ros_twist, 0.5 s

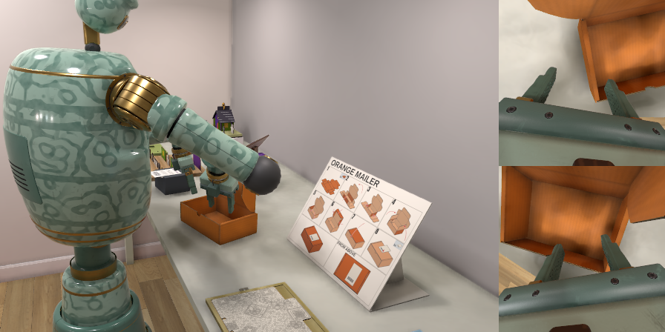R 392 -87 904, 28 24 -93, 40 -91 -11, 60. L 417 110 907, 19 -15 -97, -46 -89 4, 78. Base. Camera -445 -1137 1456, 64 71 -30, 75 -67 3

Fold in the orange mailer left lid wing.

right_twist: {linear: {x: 0.004, y: 0.019, z: -0.152}, angular: {x: -0.24, y: 0.29, z: -0.81}}
right_gripper: {position: 0.060}
left_twist: {linear: {x: 0.105, y: 0.135, z: 0.026}, angular: {x: -0.14, y: -0.12, z: -1.12}}
left_gripper: {position: 0.078}
cmd_vel: {linear: {x: 0.000, y: 0.000}, angular: {z: 0.000}}
